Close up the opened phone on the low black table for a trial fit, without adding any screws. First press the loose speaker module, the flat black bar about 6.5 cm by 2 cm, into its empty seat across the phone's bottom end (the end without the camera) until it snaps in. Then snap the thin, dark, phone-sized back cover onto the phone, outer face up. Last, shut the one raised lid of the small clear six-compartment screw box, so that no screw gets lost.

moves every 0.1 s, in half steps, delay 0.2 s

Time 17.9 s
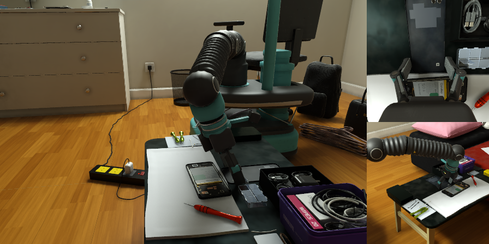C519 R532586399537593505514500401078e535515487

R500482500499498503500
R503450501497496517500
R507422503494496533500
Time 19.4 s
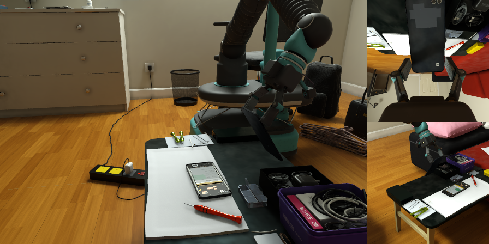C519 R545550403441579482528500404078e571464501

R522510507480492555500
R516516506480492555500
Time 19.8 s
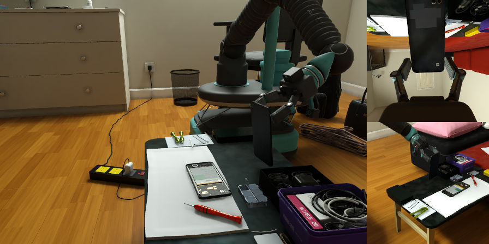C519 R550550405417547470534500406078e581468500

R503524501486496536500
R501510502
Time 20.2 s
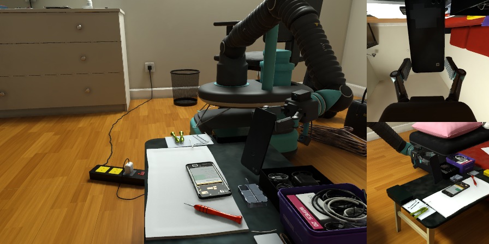C519 R552555405408513462538500408078e587481495

hold
hold
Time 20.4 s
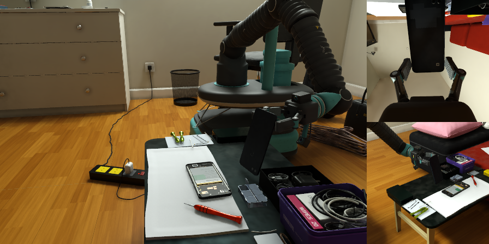C519 R552555405408511462539500408078e587482495

hold
R498500501
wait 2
R498498501
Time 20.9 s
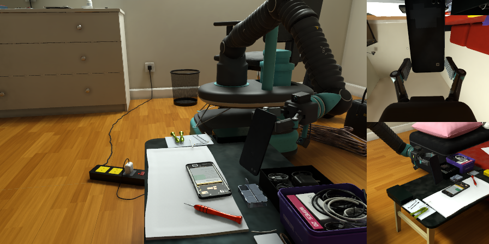C519 R552555405408511462538500408078e587482494

hold
R501504502
R506512501
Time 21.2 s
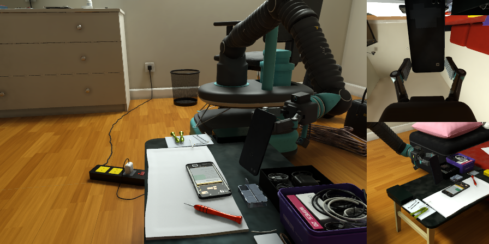C519 R551555405408511462538500408078e587482495

R515518504502500496500
R528518512507500485500
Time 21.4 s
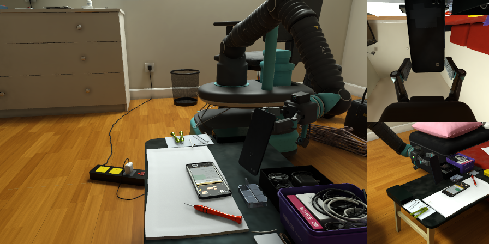C519 R551555405408511462538500408078e587482494

R537516516512500472500
R538518517516500460500
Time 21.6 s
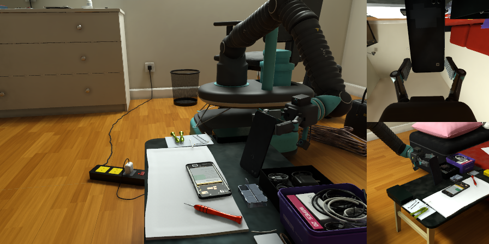C519 R553558406408512462538500408078e588483494

R536518514519500450500
R532518515522500446500
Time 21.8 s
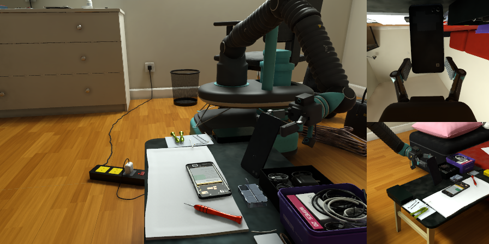C519 R557559407410522463538500408078e589480496

R529516514522500446500
R528516512522500446500
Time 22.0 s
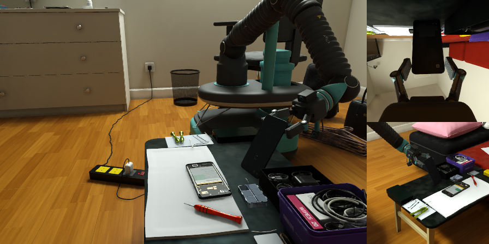C519 R561561409415539465538500408078e589474499

R526516509523500445500
R523516509523500445500
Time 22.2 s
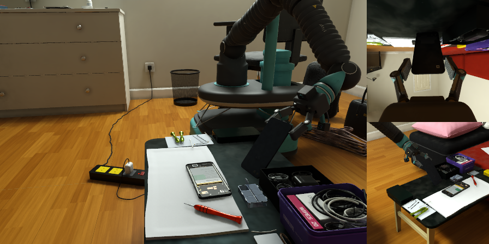C519 R564563411424557468538500408078e587469501

R520518508523500445500
R517518508523500445500
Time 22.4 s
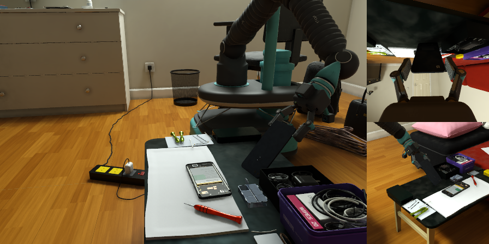C519 R567565412437573474538500408078e584466502

R515520507522500444500
R513520505522500444500
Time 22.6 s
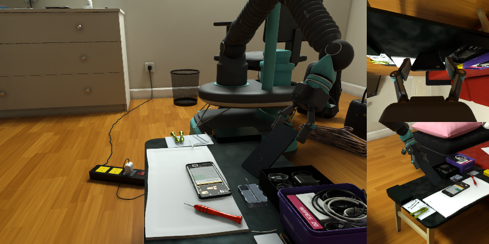C519 R569567413452585480538501408078e580464503

R509522503523500445500
R509522503523500445500
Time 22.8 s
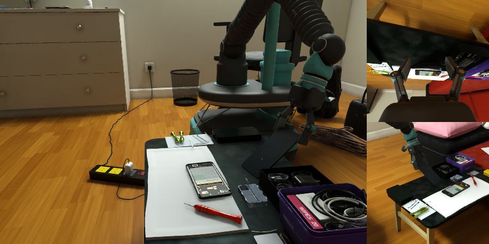C519 R571569414469594488538500408078e576463502

R508524504523500445500
R507528503520500445500
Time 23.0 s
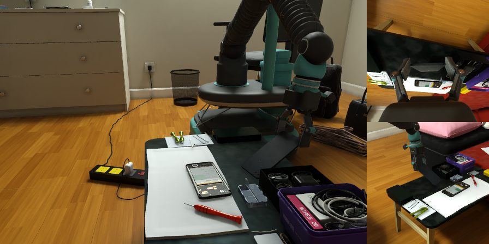C519 R572571414488599496538500408078e571466500

R499516503514500464500
R486484500498498504500
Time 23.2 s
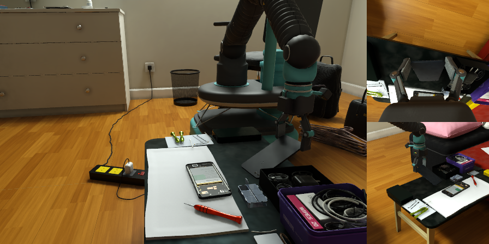C519 R573574414507600504538501408078e566470497

R470458499485488532500
R450456498483476531500
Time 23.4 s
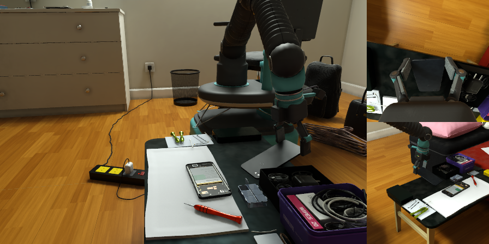C519 R574576415522597509538500408078e561474495

R430470497488464521500
R411480493492456513500
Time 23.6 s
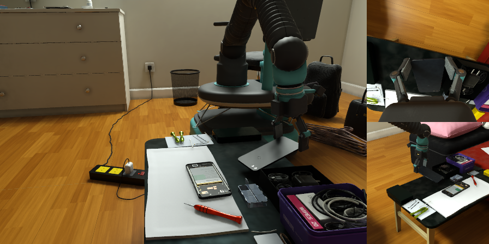C519 R571572414511599505542500409078e563469497

R403488493494450509500
R399492491494448509500
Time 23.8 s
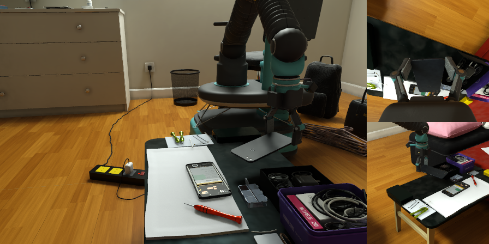C519 R564568414503600500553499415078e562466499

R405496492495448506500
R409502492498446504500
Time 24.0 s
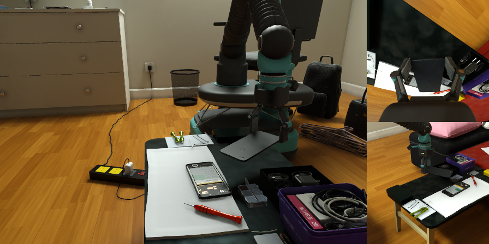C519 R554567413500600499567499426078e558465500

R415506493501444502500
R421510494503444501500
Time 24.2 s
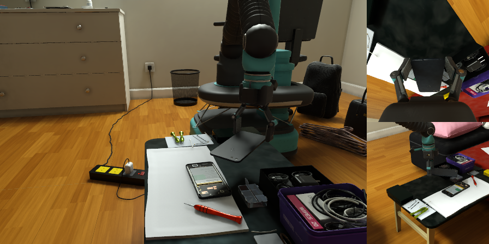C519 R543567412498600496580499440078e553465500

R426512495504444499500
R428512494504444499500
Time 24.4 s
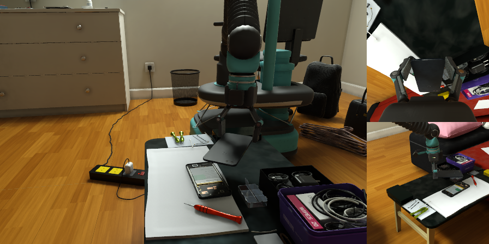C519 R534567411499600496591500458078e548467500

R427514492503444501500
R427514492503444501500
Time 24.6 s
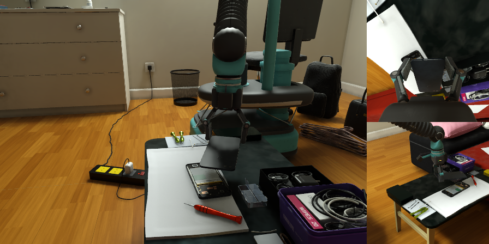C519 R526568411500600498597500478078e544471498

R441510495503454501500
R470504499
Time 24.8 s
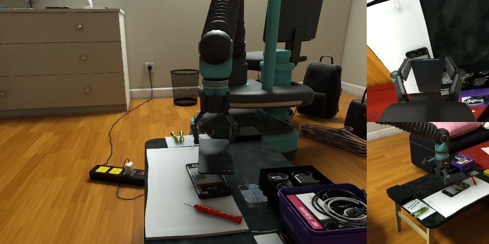C519 R519570410500600499600500498078e540475497

R493500500500494500500
hold
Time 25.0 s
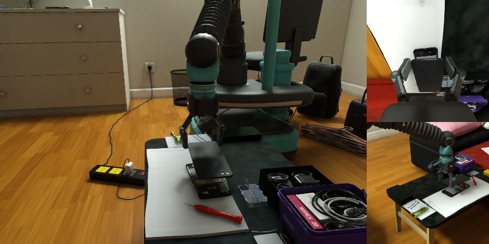C519 R512571409500600500599499516078e536479496

hold
hold
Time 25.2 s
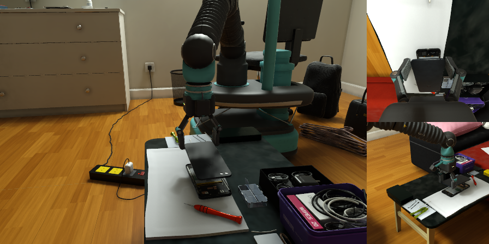C519 R511571409501600500598499519078e535479496

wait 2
R502498499
hold
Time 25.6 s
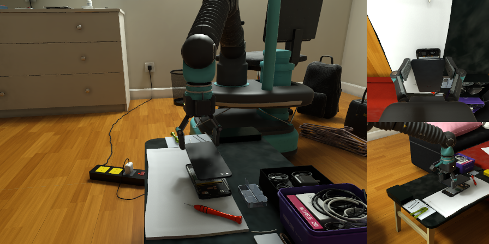C519 R511571409500600500598499519078e536479496

hold
hold
R502536496496500501500
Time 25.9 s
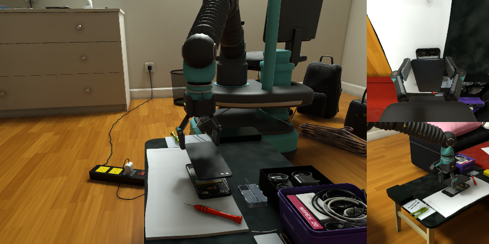C519 R511571409500600500598499519078e536479496

R503568493491500501500
R503564498
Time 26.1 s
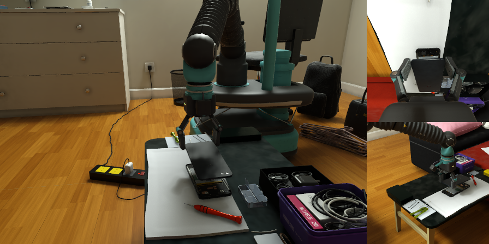C519 R511572409500600500598500519078e536480496

R502530499
R500514500
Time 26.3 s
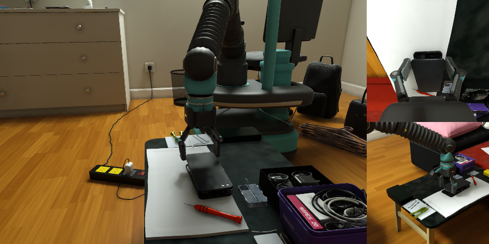C519 R511580408500600497598500519078e536482495

R498512501
hold
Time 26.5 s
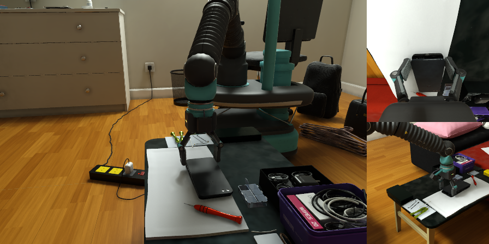C519 R512583408500600497598501519078e535483494

R499502503499500498500
R499500503
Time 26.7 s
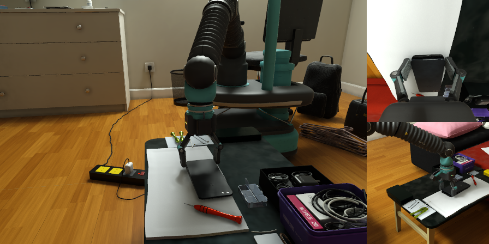C519 R511584408500600497598501519078e535484494

R499500503
R499502503497500499500
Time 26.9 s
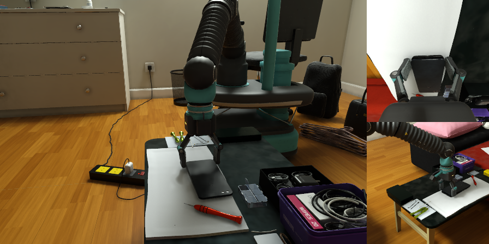C519 R511584408501600496598500519078e535484494

R499504503496500501500
R499504503496500501500
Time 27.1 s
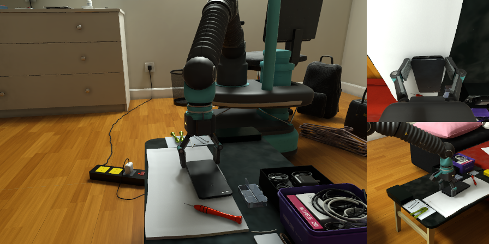C519 R511584409501600496598500519078e535484494

R500504500494500499500
hold
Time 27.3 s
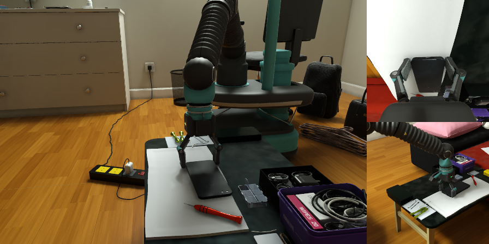C519 R511585409501600494598501519078e535483495

R500502500500500500508
hold
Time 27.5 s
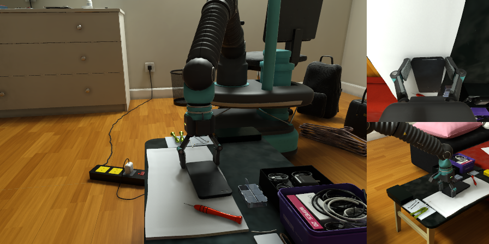C519 R511585409501600492598500519078e535482495

hold
hold
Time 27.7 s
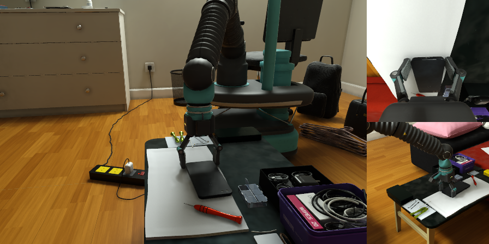C519 R511585409501600493598500519078e535482495

hold
hold
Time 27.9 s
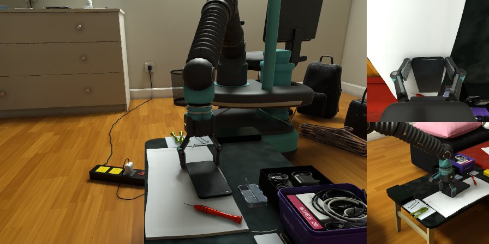C519 R511585409501600493598500519079e535482495

hold
hold
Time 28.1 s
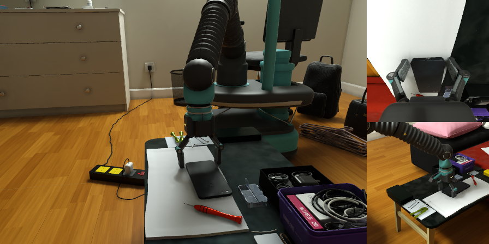C519 R511585409501600493598500519086e535482495

R500480500
R502462499500500500460
R502462489500500500460
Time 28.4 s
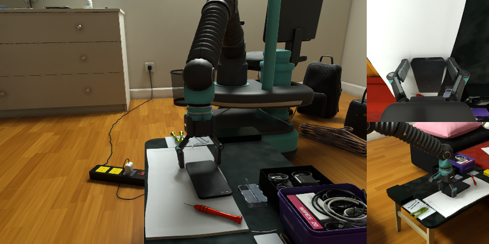C519 R511585409501600493598500519086e535482495

R506480477497500499460
R506490467489500502500
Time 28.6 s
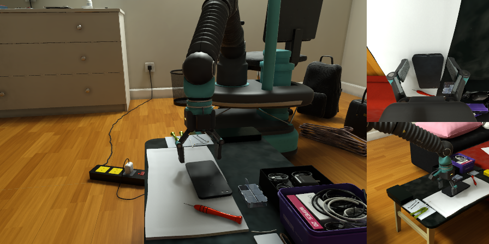C519 R511581409501600492598501519086e535480496

R506492462482500505500
R506494459477500509460
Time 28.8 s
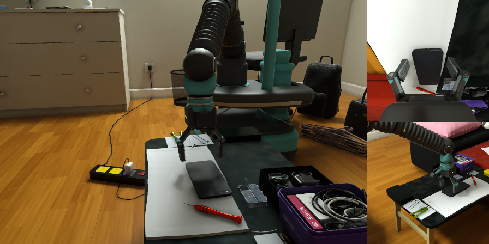C519 R512579406501600491598501519083e535481495

R507498457475500510460
R507500457472500509460
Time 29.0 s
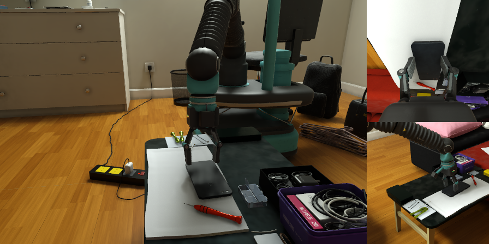C519 R513578401499599484598504519050e536481495

R506500459474500508460
R506502469480500506460
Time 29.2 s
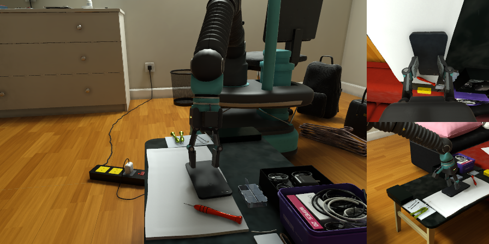C519 R513578397495597475598510518046e538480495

R504508478486500505461
R502514489
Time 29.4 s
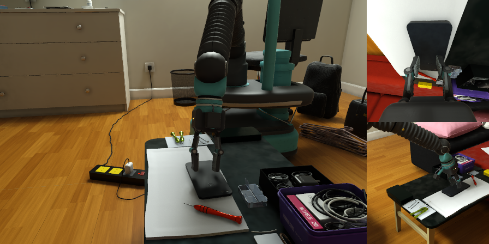C519 R514578393493594467598514517032e539479495

R501514494
R502508499
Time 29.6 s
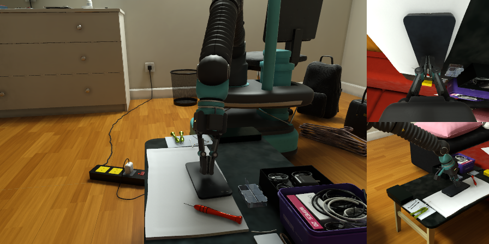C519 R514580391491593463597516516000e539480495

hold
R500504500
